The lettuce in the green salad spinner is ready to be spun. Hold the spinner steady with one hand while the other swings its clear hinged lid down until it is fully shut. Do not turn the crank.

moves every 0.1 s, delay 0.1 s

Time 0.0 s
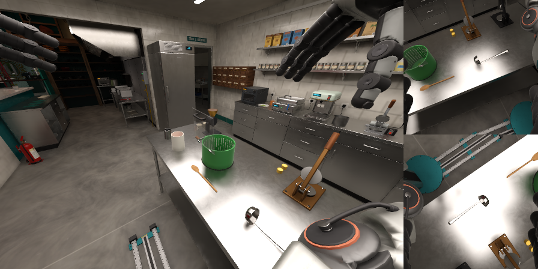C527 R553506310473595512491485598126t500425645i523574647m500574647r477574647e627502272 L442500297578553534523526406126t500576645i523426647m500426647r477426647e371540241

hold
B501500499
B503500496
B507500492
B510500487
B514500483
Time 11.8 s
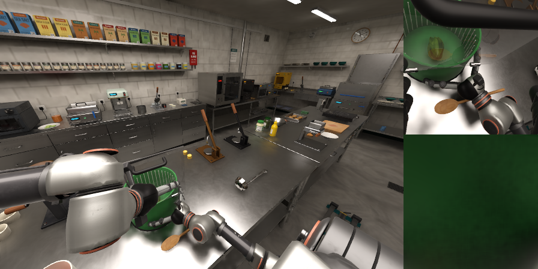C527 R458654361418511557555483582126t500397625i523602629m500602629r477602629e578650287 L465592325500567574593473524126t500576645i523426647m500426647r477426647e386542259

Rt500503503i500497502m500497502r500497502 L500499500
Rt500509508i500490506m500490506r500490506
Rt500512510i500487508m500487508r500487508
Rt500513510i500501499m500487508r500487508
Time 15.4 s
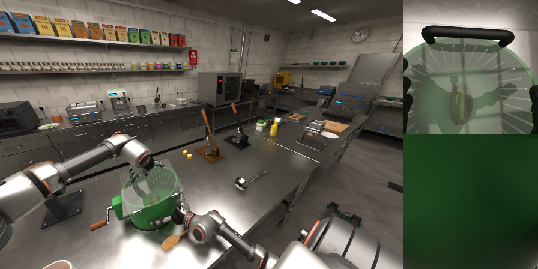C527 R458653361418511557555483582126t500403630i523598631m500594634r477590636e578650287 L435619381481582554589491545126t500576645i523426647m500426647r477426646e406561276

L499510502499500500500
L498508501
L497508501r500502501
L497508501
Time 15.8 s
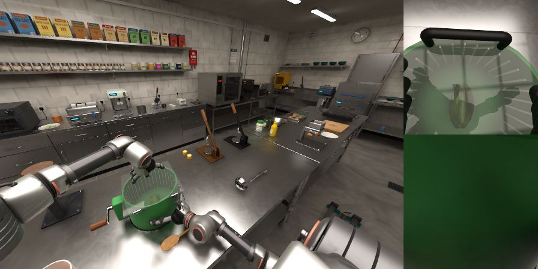C527 R458654361418511557555483582126t500403630i523597632m500593634r477590636e578650287 L434622382480583552589493545126t500576645i523426647m500426647r477425646e408563278

L497506501r500503501
L496498501
L497487500r500504502
L500470496r500502501
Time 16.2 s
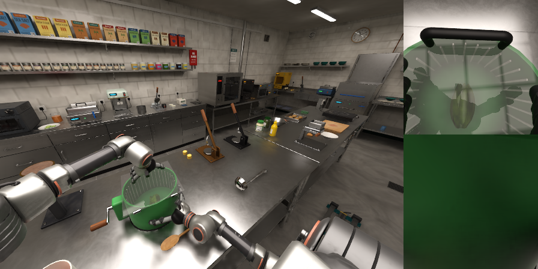C527 R458653361418511557555483582126t500403630i523597632m500593634r477590636e578650287 L434622382479583551589494545126t500576645i523426647m500426647r477426646e409562278

L503457491r500499500
L504454485
L505460482
L503476488
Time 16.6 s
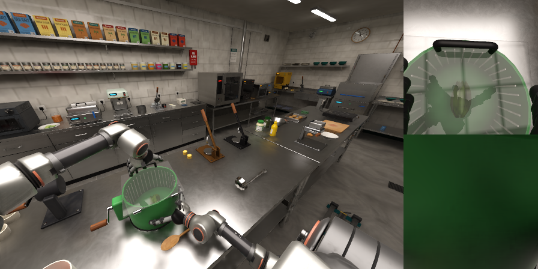C527 R458653361418511557555483582126t500403630i523597632m500593634r477590636e578650287 L436605378481583553589492545126t500576645i523426647m500426647r477427647e405553275

hold
hold
L499501501
hold
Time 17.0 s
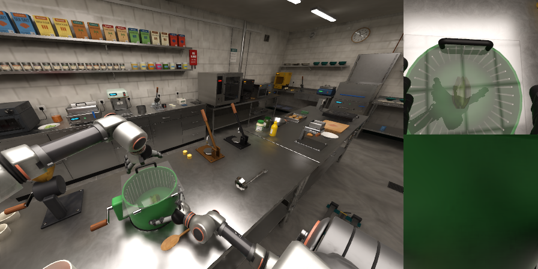C527 R458653361418511557555483582126t500403630i523597632m500593634r477590636e578650287 L437599375481583553589492545126t500576645i523426647m500426647r477426647e403549274

Rt500507505i500502498m500495503r500497502
hold
L498501500
hold
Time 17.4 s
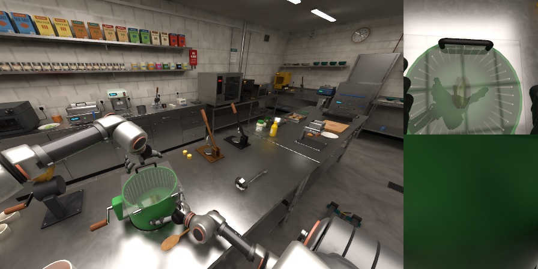C527 R458653361418511557555483582126t500403630i523598632m500593634r477590636e578650287 L437599375481583553589492545126t500576645i523426647m500426647r477426647e403549274

hold
hold
R498501500t500503502i500501499m500497502r500499501
R499500499t500499500i500499500m500499500r500499500
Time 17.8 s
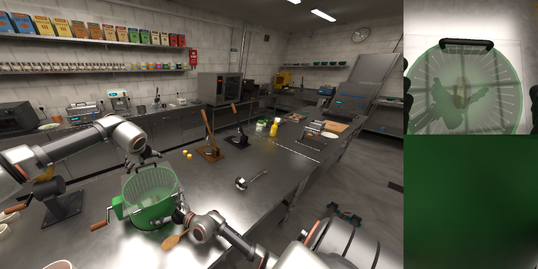C527 R458653361418511557555483582126t500403630i523598632m500593634r477590636e578650287 L436599375481583553589492545126t500576645i523426647m500426647r477426647e403549274

R501500497t500499499i500501499m500501499r500501499
R506499493t500498498i500503498m500502498r500502498
R517496486t500498497i500504497m500504498r500504498
R529494479t500495496i500505497m500509495r500508496
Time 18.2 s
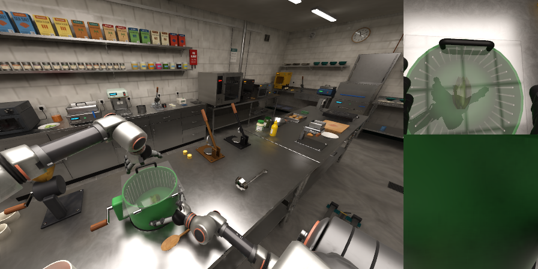C527 R460653359418511557555483582126t500402629i523598631m500593634r477591635e580650285 L437599375481583553589492545126t500576645i523426647m500426647r477426647e403549273

R536493475t500497497r500509495
R537493474i500501499
R532494478i500499501
R523496484
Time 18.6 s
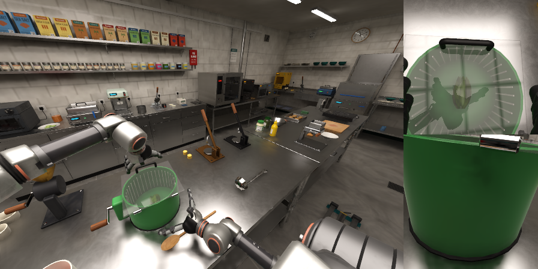C527 R476650348418512557555483582126t500399626i523602629m500602629r477600630e598645273 L436599375481583553589492545126t500576645i523426647m500426647r477426647e403549274

R512498492r500501499
hold
R500500500
hold
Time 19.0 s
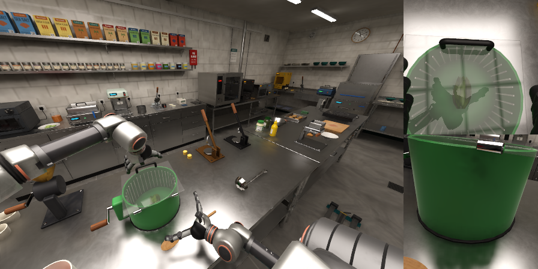C527 R481649345418511557555483582126t500399626i523602629m500602629r477601630e602643272 L437599375481583553589492545126t500576645i523426647m500426647r477426647e403549274

hold
hold
hold
hold
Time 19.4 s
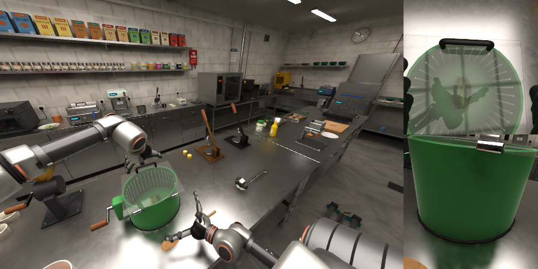C527 R481649345418511557555483582126t500399626i523602629m500602629r477601630e602643272 L437599375481583553589492545126t500576645i523426647m500426647r477426647e403549274

hold
hold
hold
hold
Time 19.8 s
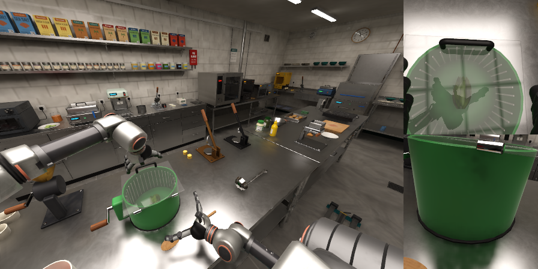C527 R481649345418511557555483582126t500399626i523602629m500602629r477601630e602643272 L437599375481583553589492545126t500576645i523426647m500426647r477426647e403549274

hold
hold
hold
hold
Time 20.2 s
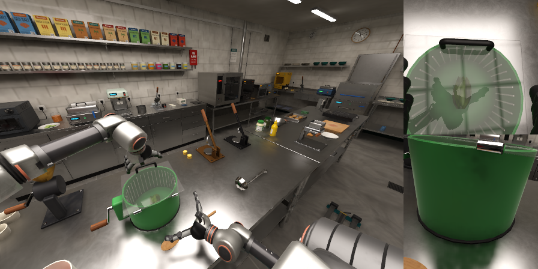C527 R481649345418511557555483582126t500399626i523602629m500602629r477601630e602643272 L437599375481583553589492545126t500576645i523426647m500426647r477426647e403549274

hold
hold
hold
hold
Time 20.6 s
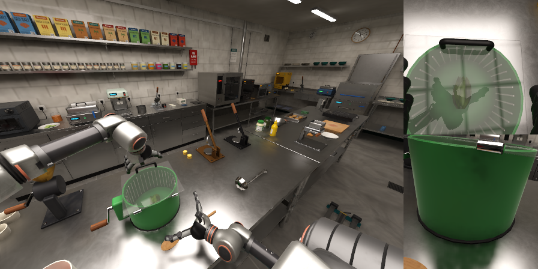C527 R481649345418511557555483582126t500399626i523602629m500602629r477601630e602643272 L437599375481583553589492545126t500576645i523426647m500426647r477426647e403549274

done
